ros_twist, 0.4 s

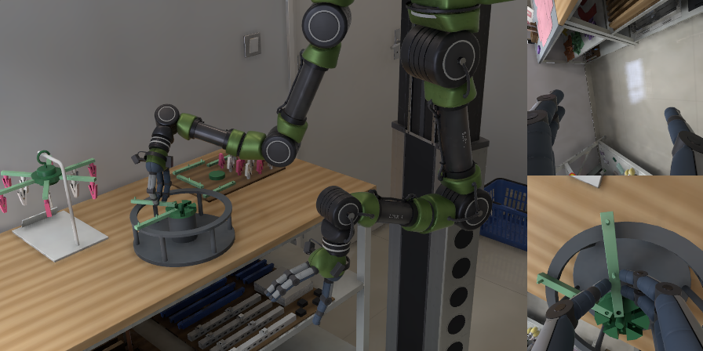R 530 -438 127, 14 12 -98, -67 -72 -18, 10, tips 0 -13 146, 12 13 147, -12 14 147. L 431 220 124, 71 0 -71, -71 0 -71, 126, tips 0 75 145, 12 -74 147, -12 -74 147. Base. Camera 967 1251 955, -38 -83 -41, -90 44 -5

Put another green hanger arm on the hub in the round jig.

right_twist: {linear: {x: 0.003, y: 0.004, z: -0.011}, angular: {x: -0.26, y: 0.24, z: 0.00}}
right_gripper: {position: 0.000}
right_thumb: {thumb_x: 0.000, thumb_y: 0.000, thumb_z: 0.000}
right_index: {index_x: 0.000, index_y: -0.002, index_z: -0.002}
right_middle: {middle_x: 0.000, middle_y: 0.003, middle_z: 0.002}
left_twist: {linear: {x: 0.000, y: 0.000, z: 0.000}, angular: {x: 0.00, y: 0.00, z: 0.00}}
left_gripper: {position: 0.126}
left_thumb: {thumb_x: 0.000, thumb_y: 0.000, thumb_z: 0.000}
left_index: {index_x: 0.000, index_y: 0.000, index_z: 0.000}
left_middle: {middle_x: 0.000, middle_y: 0.000, middle_z: 0.000}
cmd_vel: {linear: {x: 0.000, y: 0.000}, angular: {z: 0.000}}
